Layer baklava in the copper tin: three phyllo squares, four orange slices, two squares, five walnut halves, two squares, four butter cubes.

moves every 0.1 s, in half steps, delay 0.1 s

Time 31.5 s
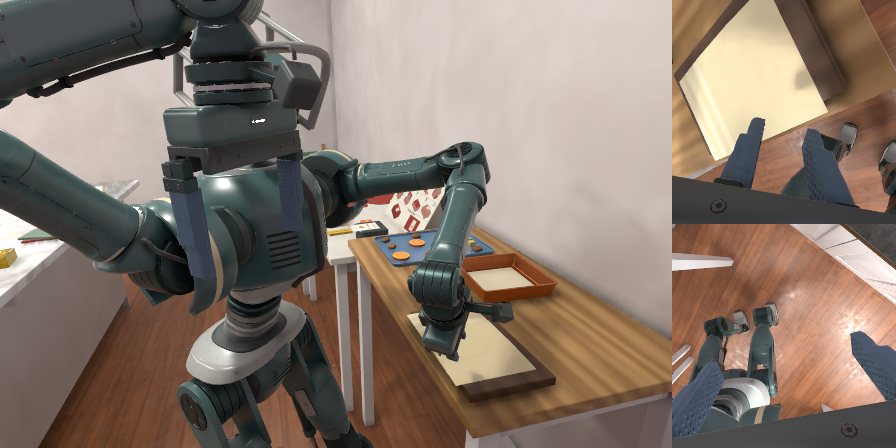C519 R479534335500600501448501415110e407499337 L548614399530584545454554430034e560540438

L503550500
L511536514
hold
hold
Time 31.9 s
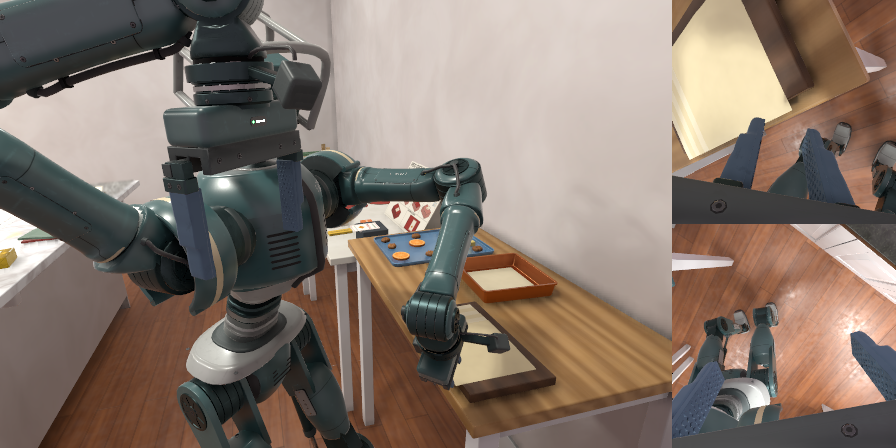C519 R480534335500600501448501414110e407499337 L546622395529584546454554430034e557546433

hold
L507518509
L513536520
L514542524
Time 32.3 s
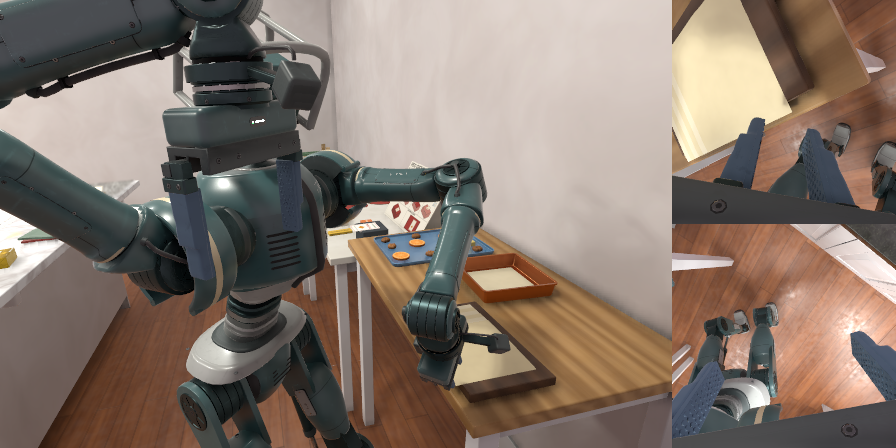C519 R479534335500600501448501415110e407499337 L546624395529584545454554429034e558547433

L513536520
L512532519
L511530517
L508520514
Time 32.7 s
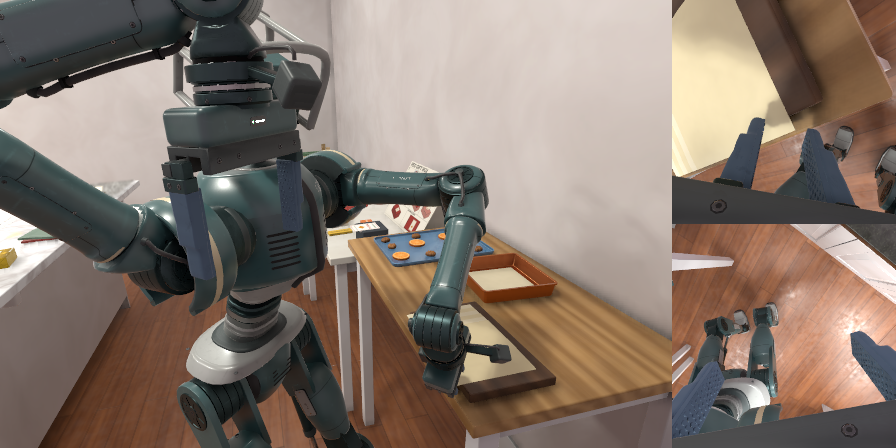C519 R479534335500600501448501415110e407499337 L549632400529584546454554429034e560551436

L506504511
L502490506
L502482503
L504478502
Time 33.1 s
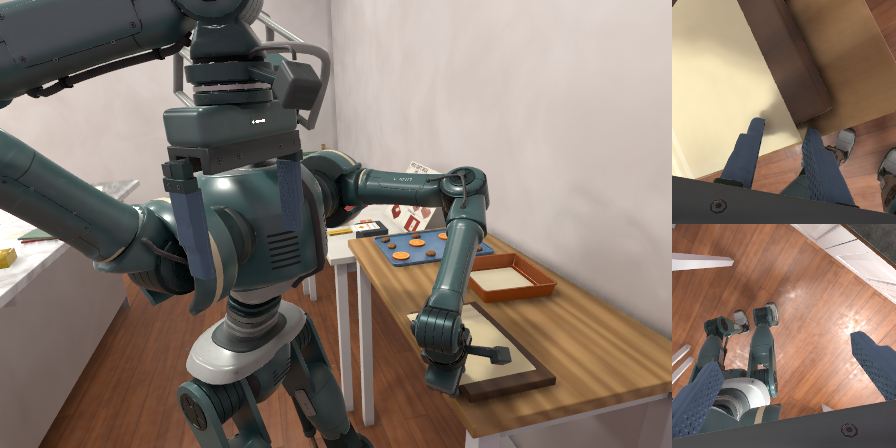C519 R479534335500600501448501415110e407499337 L551634402529584545454554429034e561551438

L502480503
L502488503
L501496502
hold
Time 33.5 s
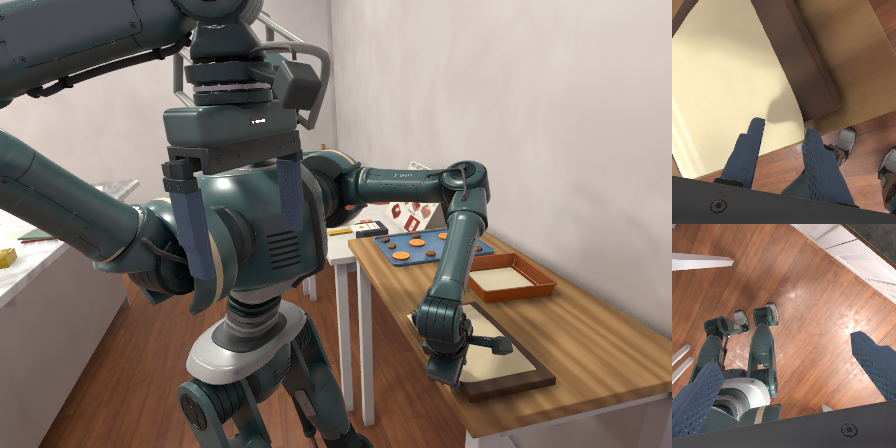C519 R479534335500600501448501415110e407499337 L551630403529584545454554429034e562549439

L499500498500500500495
hold
L500500500500500500495
L500500500500500500495
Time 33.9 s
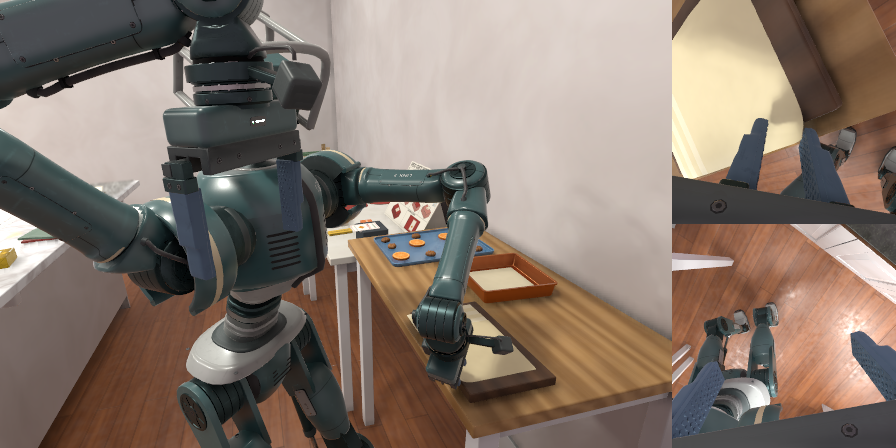C519 R479534335500600501448501415110e407499337 L551630403529584545454554429029e562549439

L500500500500500500495
L500500500500500500495
L500500500500500500495
L500500500500500500495
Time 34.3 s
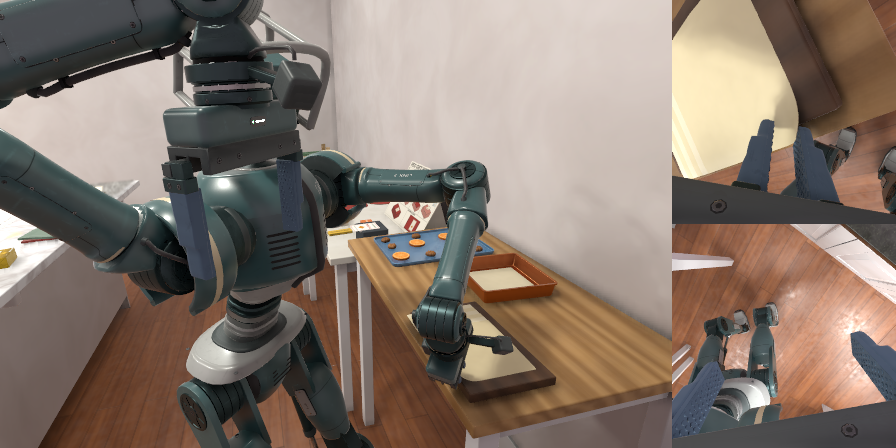C519 R479534335500600501448501415110e407499337 L551630403529584545454554429019e562549439

L500500500500500500495
L500500500500500500496
L500500500500500500497
hold
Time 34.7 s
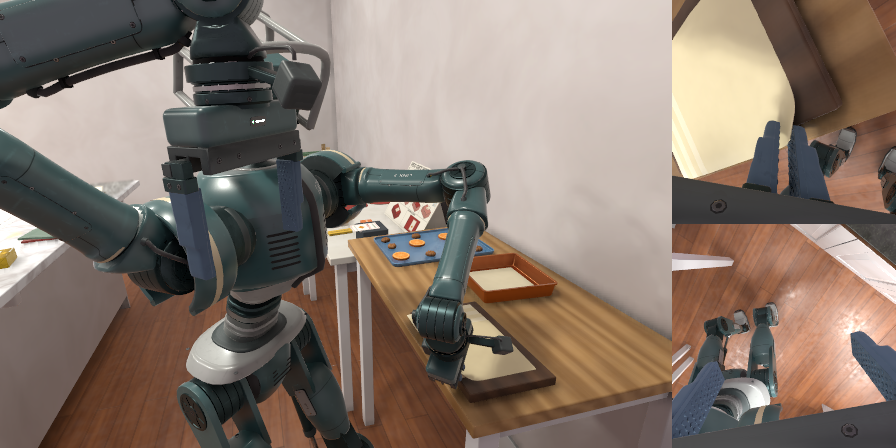C519 R479534335500600501448501415110e407499337 L551630403529584545454554429010e562549439

L500500500500500500497
hold
hold
hold
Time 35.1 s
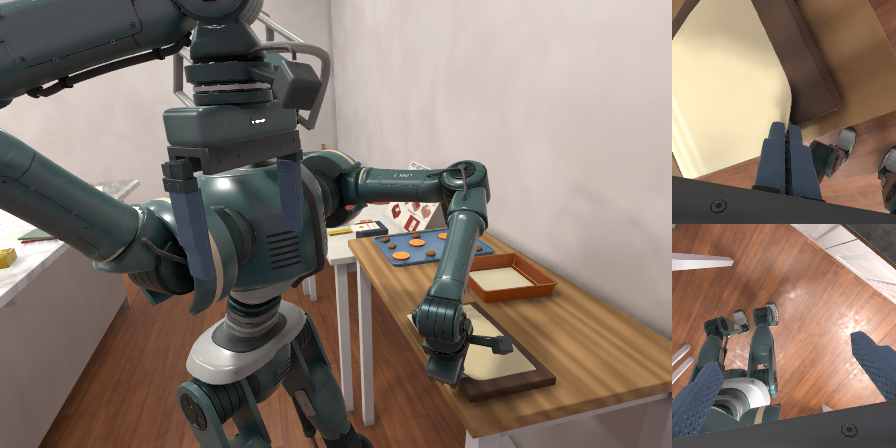C519 R479534335500600501448501415110e407499337 L551630403529584545454554429002e562549439

L509472511
L517442525
L520424532
L522420534
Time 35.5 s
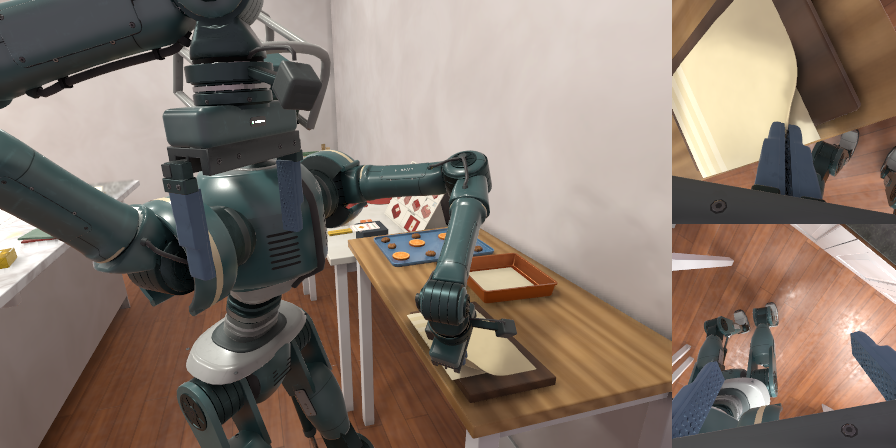C519 R479534335500600501448501415110e407499337 L553622406529584545454554429002e563545443

L521416529
L518412526
L515406522498500501500e492430542
L510398515497500502500e481418540
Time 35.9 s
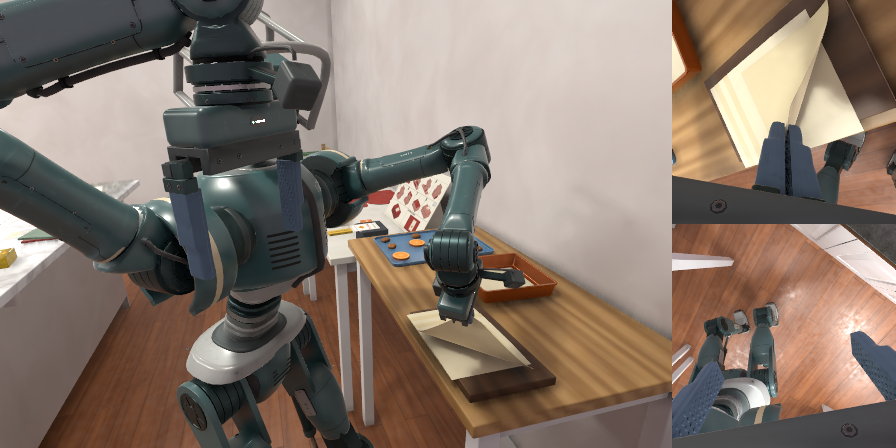C519 R479534335500600501448501415110e407499337 L558603412529584545454554429002e565534453

L505392506495500504500e470416534
L501390502495500504500e464418531
L506390508495500504500e460420537
L515398522495500504500e468438550
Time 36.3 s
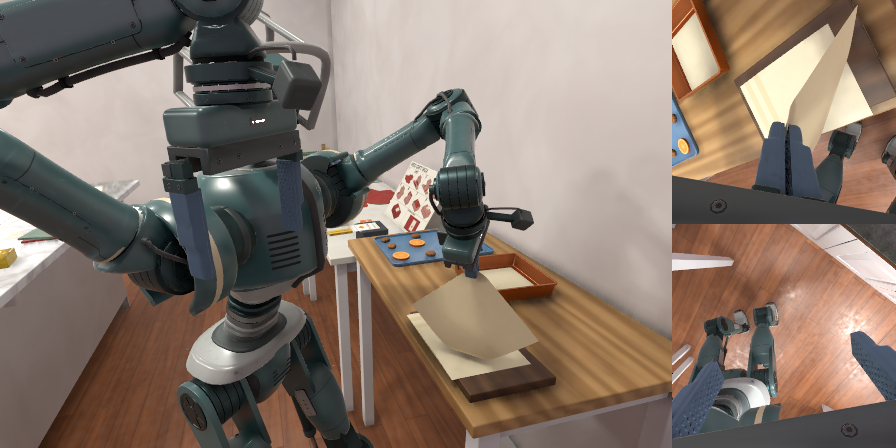C519 R479534335500600501448501415110e407499337 L559580414527587541452550427002e560516461

L533422548495500504500e487466574
L547450572495500504500e491476591
L558478589497502502500e494490599
L559492594498502501500e502510600
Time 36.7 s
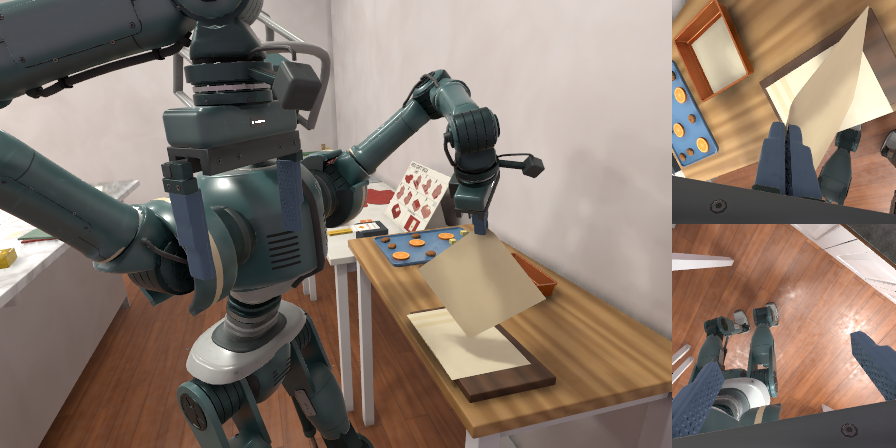C519 R479534335500600501448501415110e407499337 L566565426525589538451545426002e555506476

L560500595498502501500e507526599
L560502595e502532596
L560502595498502501500e496536592
L560500595e493540587
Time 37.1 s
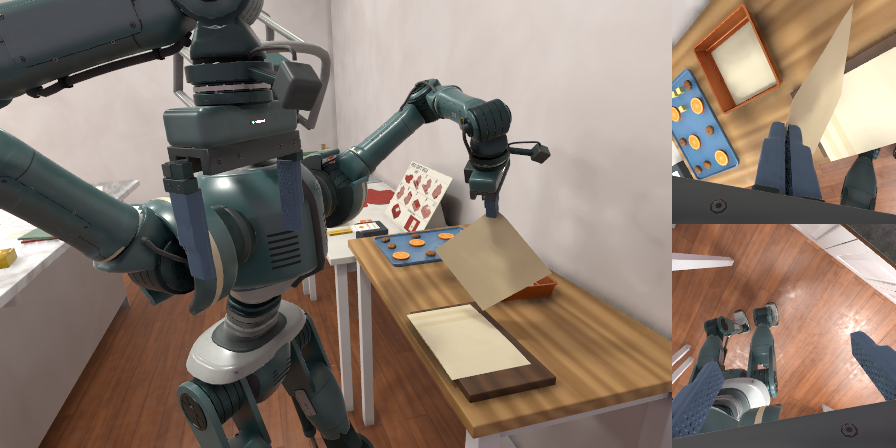C519 R479534335500600501448501415110e407499337 L579565446525590536449544426002e556510498

L560500595500502500500
L560500595498502501500
L562500594498502501500
L560500595
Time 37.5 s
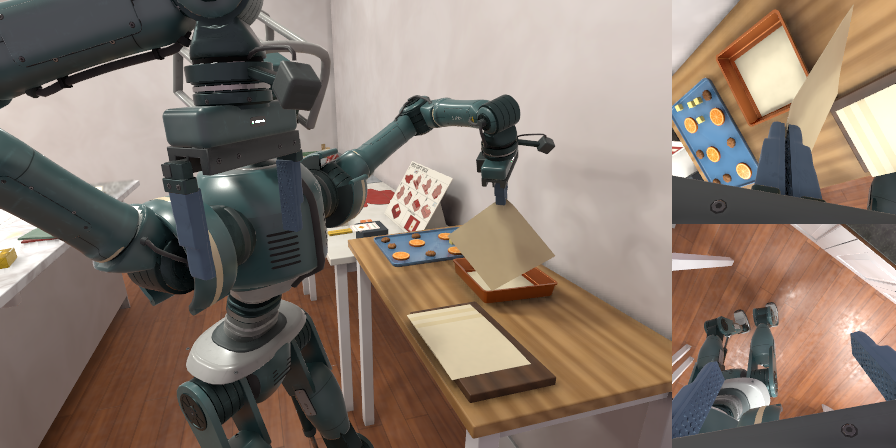C519 R479534335500600501448501415110e407499337 L592565467524591534447541426002e553520517

L560500595500502500500
L560500595
L562500594500502500500
L562500594498502501500
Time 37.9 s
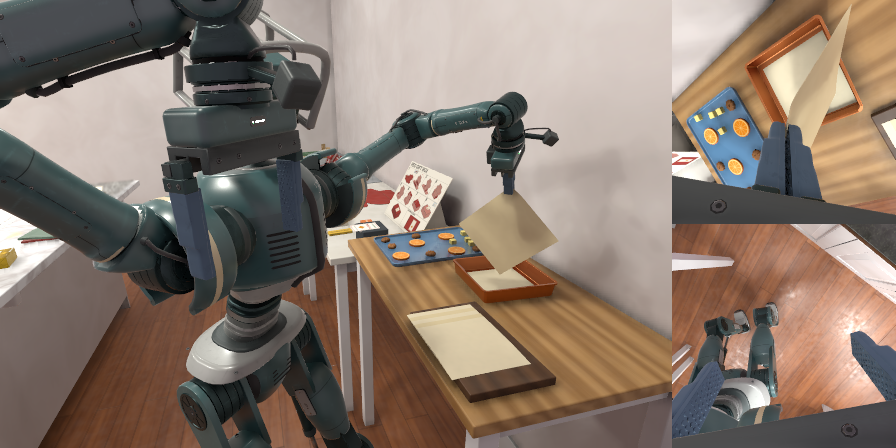C519 R479534335500600501448501415110e407499337 L605565487524592533446540426002e550531528

L560500595498502501500
L560500595500502500500
L562498594500502500500
L560498593500502500500
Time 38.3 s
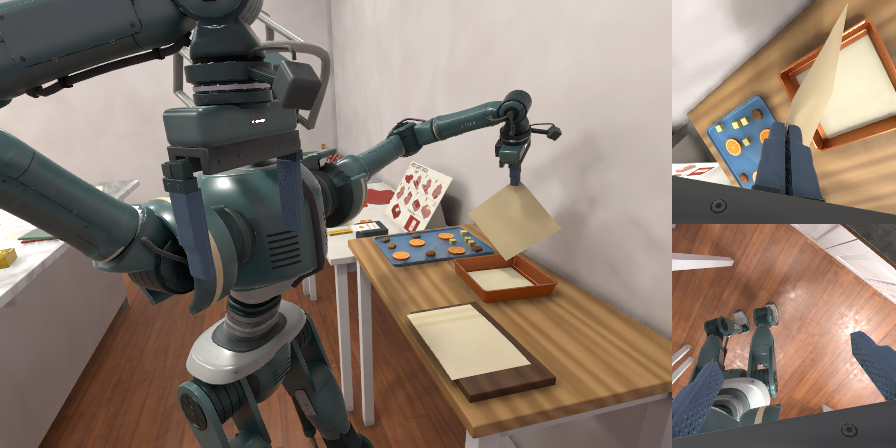C519 R479534335500600501448501415110e407499337 L617566508523592531444538426002e548537533

L553498580500502500500
L542498563500502500500
L524496534e509504493
L509496511
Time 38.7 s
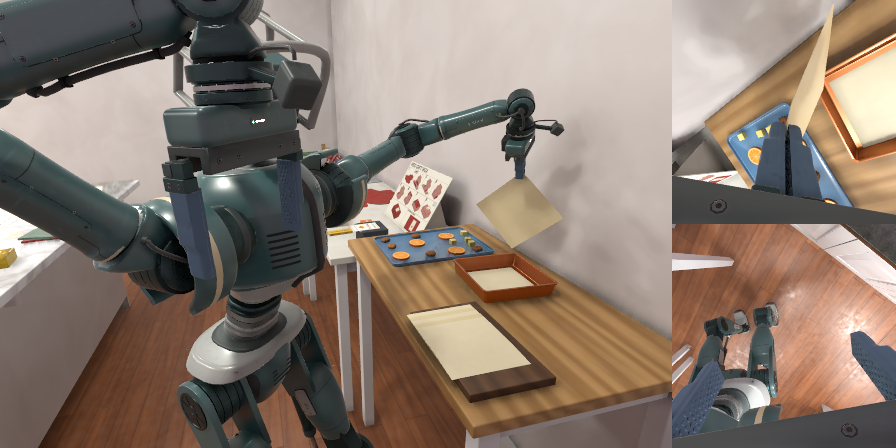C519 R479534335500600501448501415110e407499337 L627566524522593530443537426002e548538533

hold
hold
L500500497
hold
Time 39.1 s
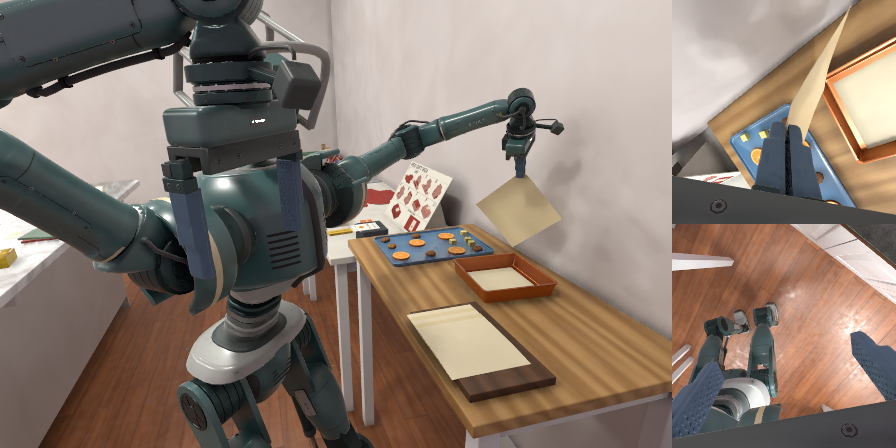C519 R479534335500600501448501414110e407499337 L628565524522593530443537427002e549539533

hold
hold
hold
L498528491502502499500
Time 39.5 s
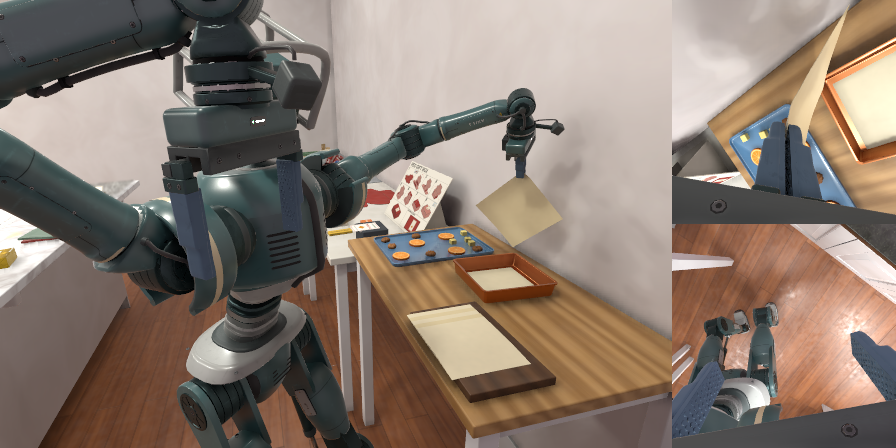C519 R479534335500600501448501415110e407499337 L628566524522593530443537427002e549539533

L494556482505502496500
L482570471505500496500
L471570460503500498500
L463570453503500498500
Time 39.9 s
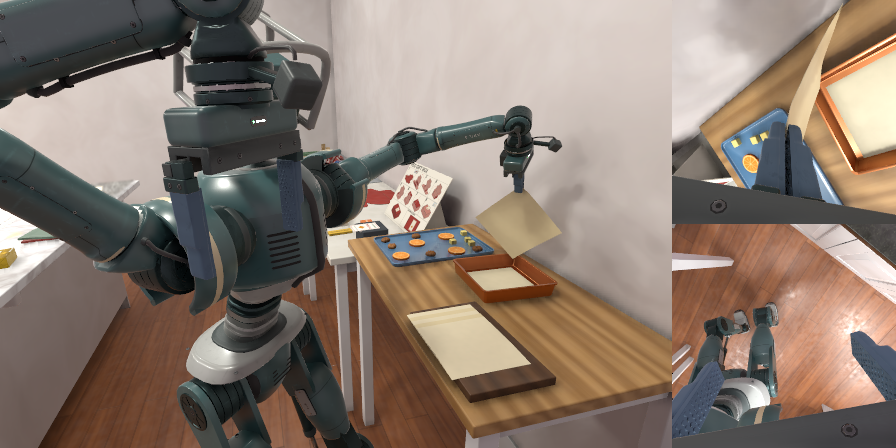C519 R479534335500600501448501415110e407499337 L625577519525591532444541428002e547544535

L460568450
L459568448502500499500
L459568448500500497500
L459566448500500497500
